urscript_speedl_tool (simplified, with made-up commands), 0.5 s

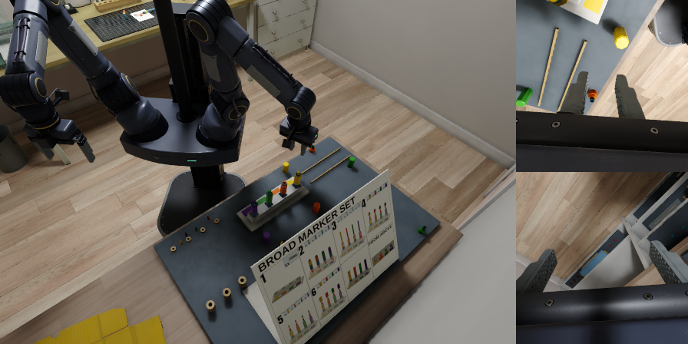R -517 649 564, 0 100 0, 100 0 -9, 110. L 144 750 692, 10 98 15, -85 0 53, 31. Base. Camera 1726, 1 78 62, 100 -2 0

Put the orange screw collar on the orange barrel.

right: speedl(in_tool([0.000, 0.001, 0.000, 0.00, 0.00, 0.00]), a=5)
right: rq_move(0)
left: speedl(in_tool([-0.187, -0.029, 0.099, -0.12, 0.28, -1.15]), a=5)
left: rq_move(182)
set_base([0.000, 0.000, 0.000])
